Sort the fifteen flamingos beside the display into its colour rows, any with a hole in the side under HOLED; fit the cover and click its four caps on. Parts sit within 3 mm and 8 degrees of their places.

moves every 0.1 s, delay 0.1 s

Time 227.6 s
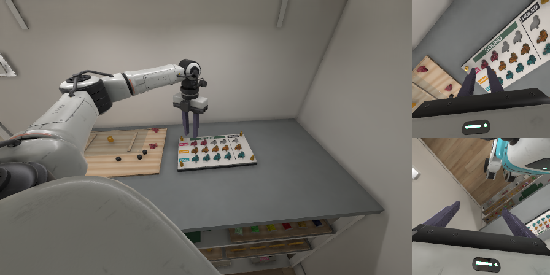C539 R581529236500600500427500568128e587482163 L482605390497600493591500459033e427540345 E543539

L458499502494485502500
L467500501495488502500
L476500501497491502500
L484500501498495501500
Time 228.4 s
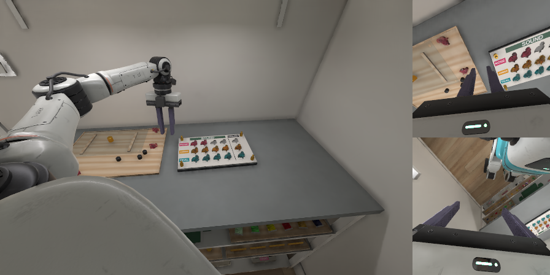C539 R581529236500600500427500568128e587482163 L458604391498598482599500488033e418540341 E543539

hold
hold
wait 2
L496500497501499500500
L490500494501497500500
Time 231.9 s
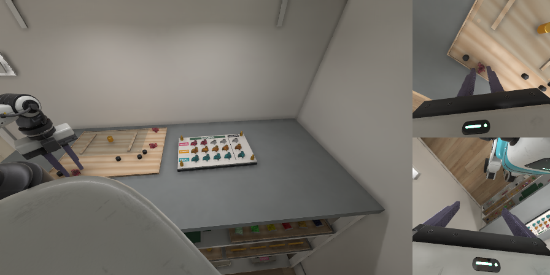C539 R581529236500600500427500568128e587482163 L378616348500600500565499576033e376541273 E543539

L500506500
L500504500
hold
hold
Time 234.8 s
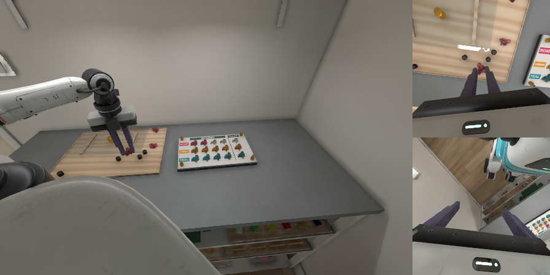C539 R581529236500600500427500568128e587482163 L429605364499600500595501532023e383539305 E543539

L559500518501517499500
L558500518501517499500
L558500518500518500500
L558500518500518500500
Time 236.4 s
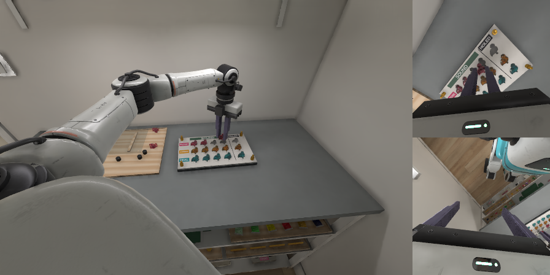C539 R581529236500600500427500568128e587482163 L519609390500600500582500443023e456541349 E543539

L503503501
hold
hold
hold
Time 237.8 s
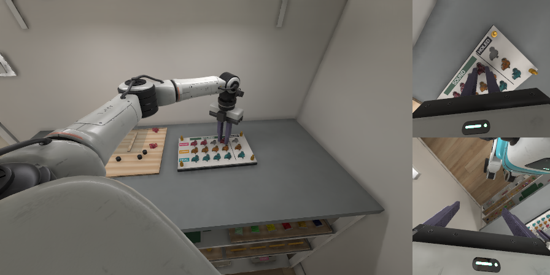C539 R581529236500600500427500568128e587482163 L520616391500600501581501442023e458544349 E543539

hold
hold
L500501500500500500510
L500501500500500500506
hold
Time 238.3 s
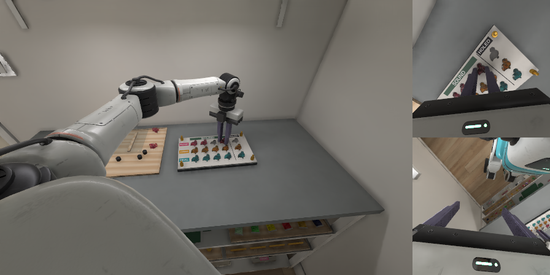C539 R581529236500600500427500568128e587482163 L520616391500600501582501442023e458544349 E543539

hold
L500499500
L500494500
L499488500
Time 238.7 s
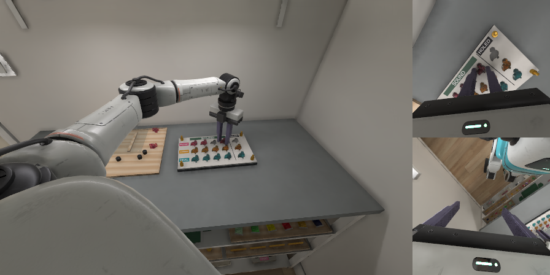C539 R581529236500600500427500568128e587482163 L520616391500600501582501442029e458544349 E543539

L495484499500501500500
L489482499500503500505
L479484499499506500500
L469487499499509500500
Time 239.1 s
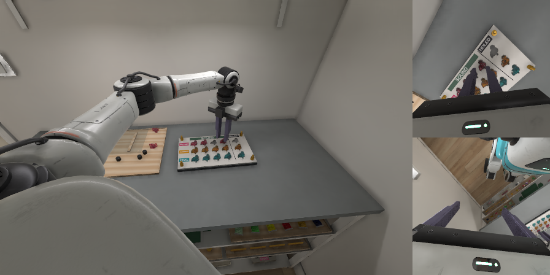C539 R581529236500600500427500568128e587482163 L518610391500600501580501440029e455541349 E543539

L458490498500512500500
L449493497500515500500
L443497496499516500500
L441499496499517500500
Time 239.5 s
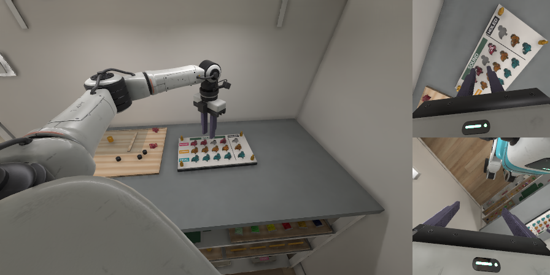C539 R581529236500600500427500568128e587482163 L500605390500600501568501427034e438540348 E543539

L440500496500517501500
L440500497500517501500
L440500497499517500500
L441501497499517500500
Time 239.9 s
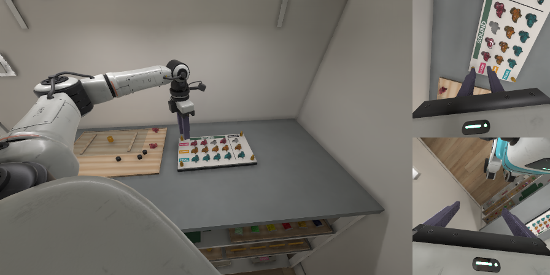C539 R581529236500600500427500568128e587482163 L474605389500600501547501412034e416540340 E543539

L445504497499516501500
L452508497500514501500
L461512498500511500500
L470515498500509500500
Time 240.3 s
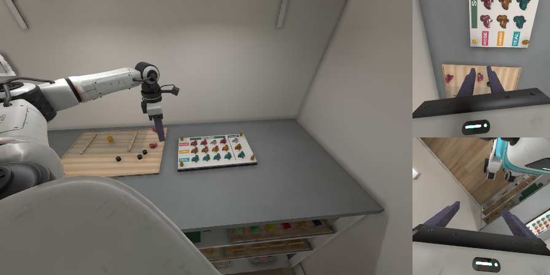C539 R581529236500600500427500568128e587482163 L450607387500600501525501403034e402539330 E543539

L480515499500506501500
L488513499500504501500
L493509500
L496505500
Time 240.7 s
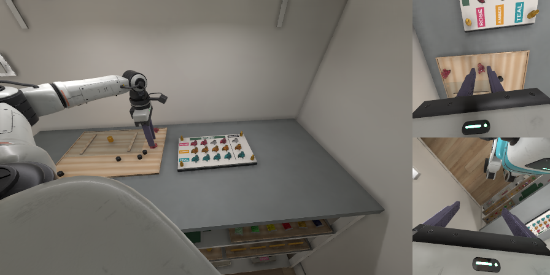C539 R581529236500600500427500568128e587482163 L441613387500600501515501401034e397539325 E543539

hold
hold
hold
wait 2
L500503500499500500500
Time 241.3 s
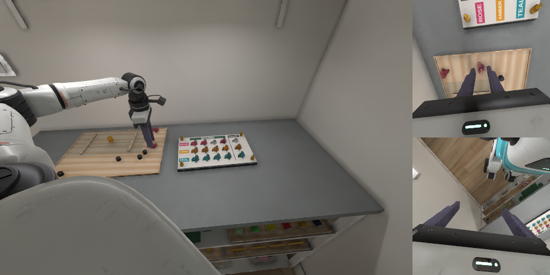C539 R581529236500600500427500568128e587482163 L440614387500600501515501401034e397539325 E543539

L500506500
L500508500
L500508500
L500506500
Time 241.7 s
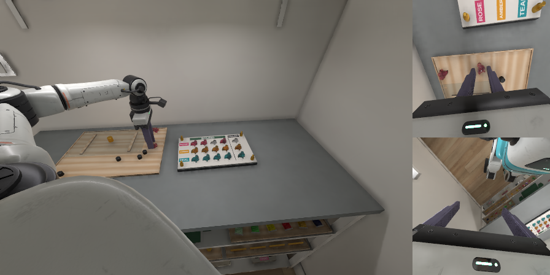C539 R581529236500600500427500568128e587482163 L440617387500600500515500401034e397539325 E543539

L500503500500499499500
L500501500
L500500500500500500500
hold
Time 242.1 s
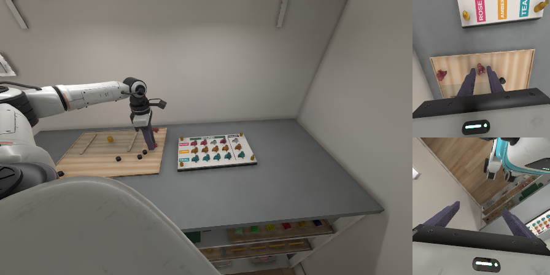C539 R581529236500600500427500568128e587482163 L440618387500600500516500401034e397539325 E543539

L500500500500500500466
hold
hold
hold
hold
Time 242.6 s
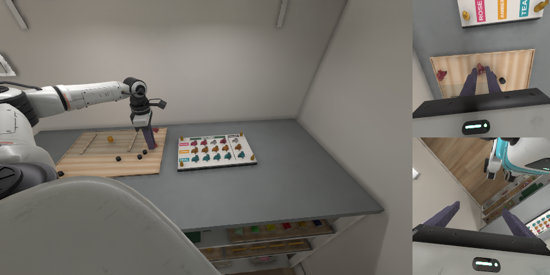C539 R581529236500600500427500568128e587482163 L440618387500600500516500401023e397539325 E543539

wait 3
L500497500
L500493500
L500488500
L501484500
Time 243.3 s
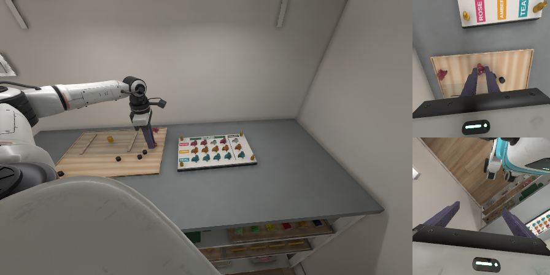C539 R581529236500600500427500568128e587482163 L440617386500600500516500401023e397539325 E543539

L505483501500499500500
L512483501500497500500
L522485501500495500500
L531487502500493500500
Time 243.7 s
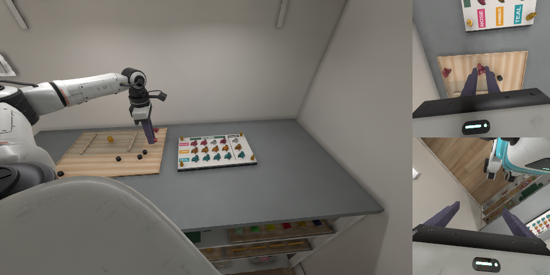C539 R581529236500600500427500568128e587482163 L442610387501600500518500402023e398539326 E543539

L542491503499490501500
L552495504500487500500
Re499500500 L558498504500486500500e535499525
L560499504500486500500
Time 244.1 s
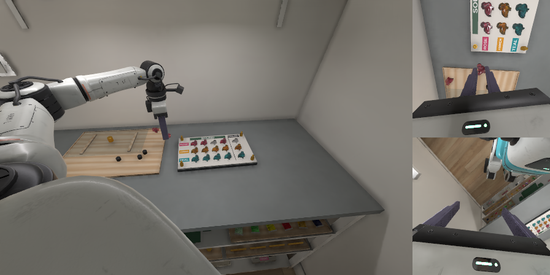C539 R581529236500600500427500568128e587482163 L460605388500600500532500405023e407540334 E543539

L561499505501486500500
L561501504501485500500
L561500504501485499500
L561500504500485499500
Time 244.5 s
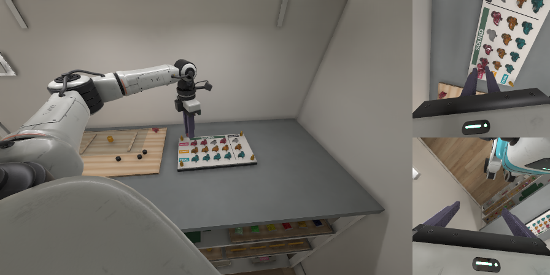C539 R581529236500600500427500568128e587481163 L486605390499600500552500415023e427539345 E543539

L561500504500485499500
L560501504501486500500
L556502504501487500500
L550504504501488500500
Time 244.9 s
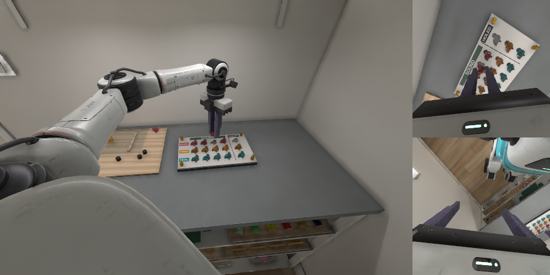C539 R581529236500600500427500568128e587481163 L513605391500600499570499428023e451540349 E543539

L540508504501490499500
L529511503501493499500
L519510502501496500500
L513508501501497500500
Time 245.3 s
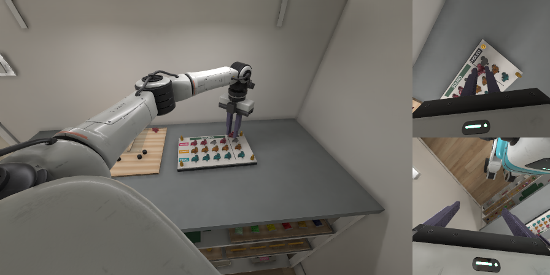C539 R581529236500600500427500568128e587481163 L531608393500600499580499440023e471541347 E543539

L507506501
L503503501
L501501501
hold
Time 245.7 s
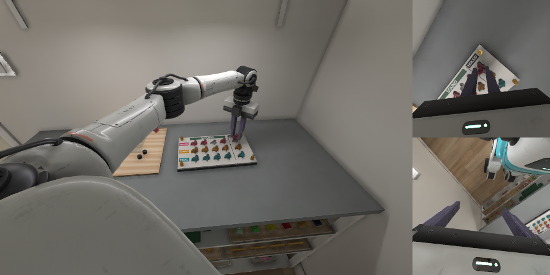C539 R581529236500600500427500568128e587481163 L535611393500600500582500442023e476542346 E543539

hold
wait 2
L499503499500499500500
L499507499
L499508500
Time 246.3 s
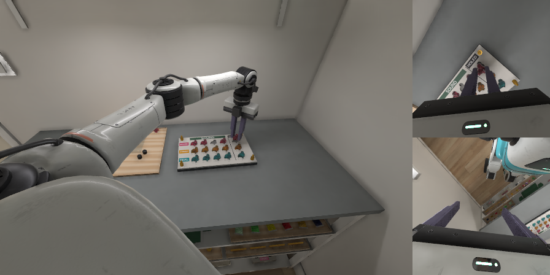C539 R581529236500600500427500568128e587481163 L535612393500600500582500443023e476542346 E543539

L500508500
L500506500
L500505500
L500504500
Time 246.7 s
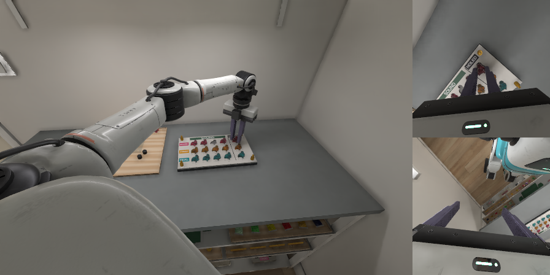C539 R581529236500600500427500568128e587481163 L535615393500600500582500443023e476544346 E543539

L500503500
L500502500
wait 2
L500501500500500500510
L500501500500500500506
hold
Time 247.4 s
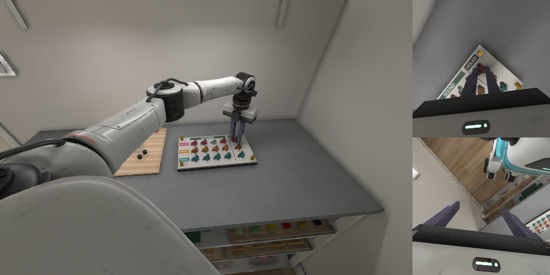C539 R581529236500600500427500568128e587481163 L535616393500600500582500443023e476545346 E543539

hold
hold
hold
L500497500
L500491500
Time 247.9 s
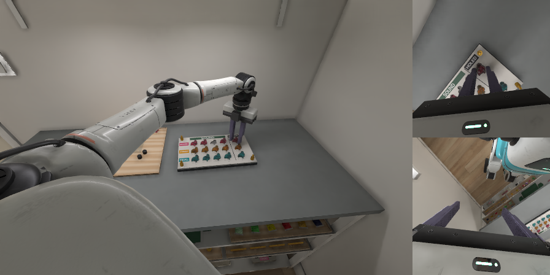C539 R581529236500600500427500568128e587481163 L535616393500600500582500443029e476545346 E543539

L498485501500501500500
L494482502500504500500
L487483503499509500513
L479485504499515501500
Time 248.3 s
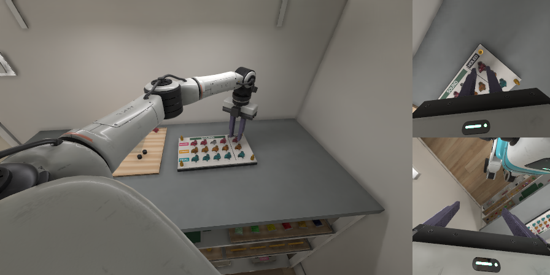C539 R581529236500600500427500568128e587481163 L534611393500600500580500441029e474542347 E543539

L469488507499521501500
L461492509499528501500
L455496510499532501500
L452498510499534501500
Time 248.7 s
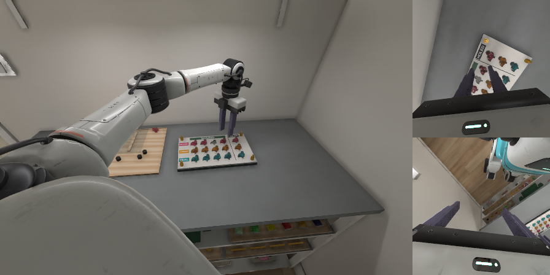C539 R581529236500600500427500568128e587481163 L521605396499600499558500419042e464540349 E543539

L450500511499535502500
L450500512499535502500e465496499
L450500512500535502500
L450500512500536501500
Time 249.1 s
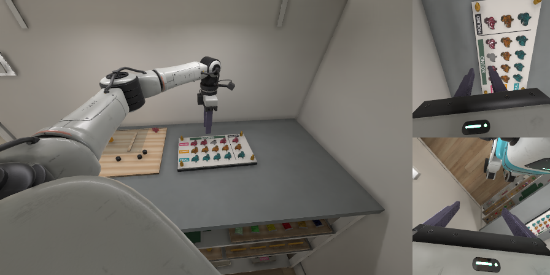C539 R581529236500600500427500568128e587481163 L499605401496600500510500400042e447539349 E543539

L450500511500536502500
L450500512500536502500
L451500512500536502500
L451500512500535501500
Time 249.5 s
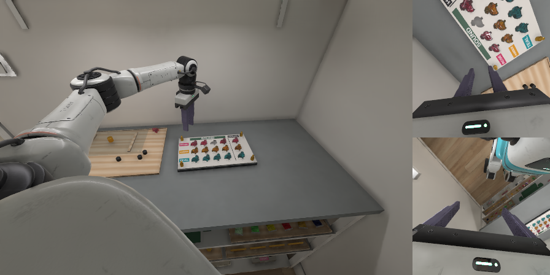C539 R581529236500600500427500568128e587482163 L477605406495600503457500410042e433539347 E543539

L451500512501535501500
L451500512502536501500
L453502511501535501500
L457505511501531501500
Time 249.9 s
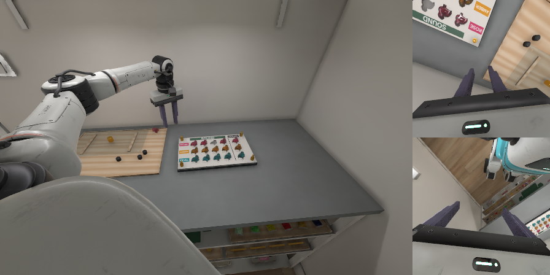C539 R581529236500600500427500568128e587482163 L456605411496600507417501444042e420539342 E543539

L464509509501526501500
L472513507501521501500
L481514505501515501500
L487514503501510501500
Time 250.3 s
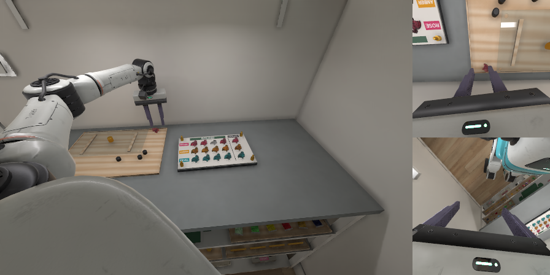C539 R581529236500600500427500568128e587482163 L440609415499600509402500482042e414540339 E543539

L492511502500506500500
L496507501500503500500
L499503501
L500501500
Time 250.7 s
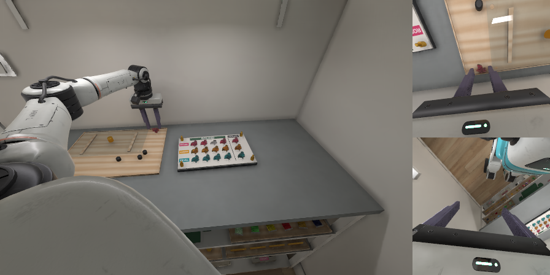C539 R581529236500600500427500568128e587482163 L436614416499600510400500492042e413541338 E543539

hold
hold
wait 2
L500503500
L500506500500501500500
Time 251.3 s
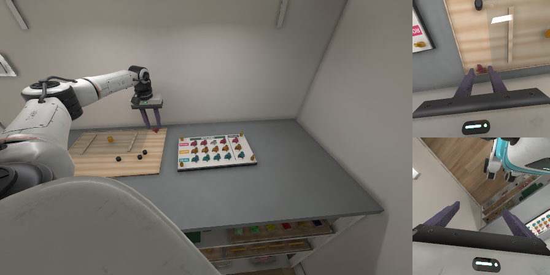C539 R581529236500600500427500568128e587482163 L436614416499600510400500492042e413541338 E543539

L501509500
L501509500
L500506500
L500503500
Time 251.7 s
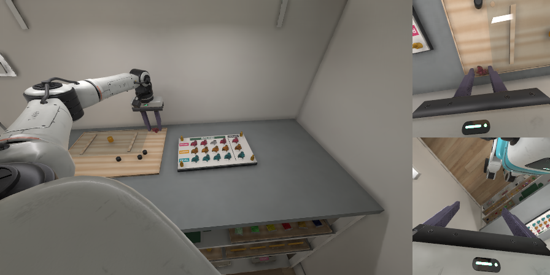C539 R581529236500600500427500568128e587482163 L436618416499600510400500493042e414542338 E543539

hold
L500501500
L500500500500500500460
L500500500500500500460
L500500500500500500460
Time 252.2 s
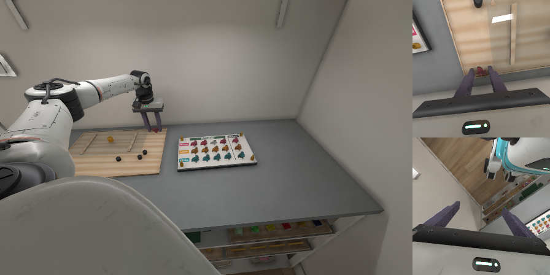C539 R581529236500600500427500568128e587482163 L436618416499600510400500493042e414542338 E543539

hold
L500500500500500500466
hold
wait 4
L500497500
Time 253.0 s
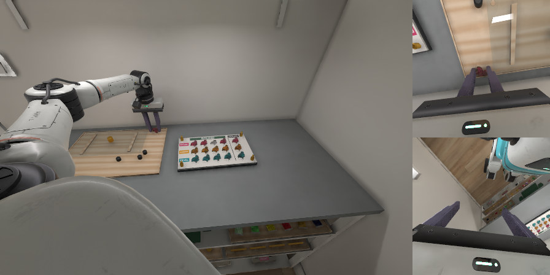C539 R581529236500600500427500568128e587482163 L436618416499599510400500493033e414542338 E543539

L500493500
L500489500
L500487500
L500490498
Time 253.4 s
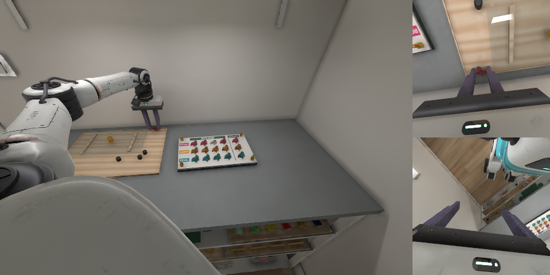C539 R581529236500600500427500568128e587482163 L436615416499599510400500493033e413542338 E543539

L501494495
L503497491
L504498487
L505499482
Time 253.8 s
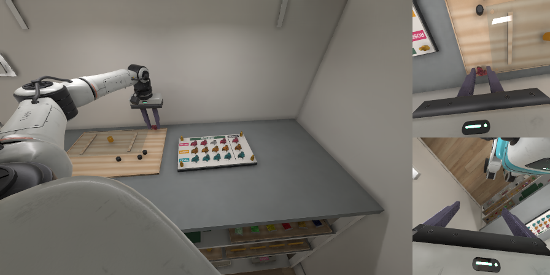C539 R581529236500600500427500568128e587482163 L437612413499599510400500493033e411541337 E543539

L506499478
L506500478
L506503480
L505505483
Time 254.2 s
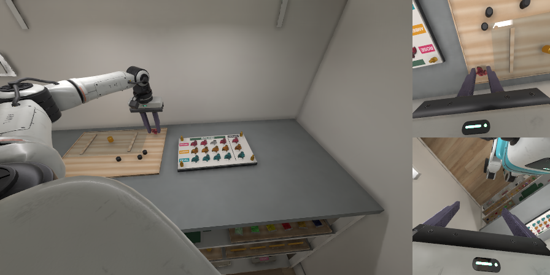C539 R581529236500600500427500568128e587482163 L439612405499599511400500493033e405540332 E543539

L504506487
L502505491
L502504495
L501503497
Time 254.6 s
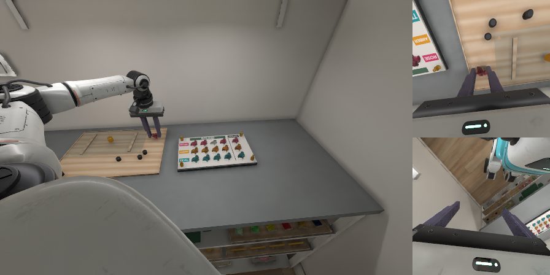C539 R581529236500600500427500568128e587482163 L441615399499599510400500493033e401540329 E543539

L500502499
L500501500
hold
hold
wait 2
